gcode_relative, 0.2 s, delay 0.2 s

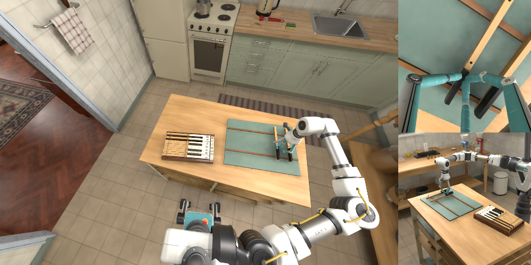R 579 -481 51, 0 0 -100, -6 -100 0, 4, tips 0 -12 197, 4 5 196, -4 5 196. Base. Camera 184 -4 910, 47 6 -88, 10 -99 -1

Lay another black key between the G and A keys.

G91 G1 X0.0 Y6.3 Z22.2 A-0.4 B-1.5 C0.3 S23.2
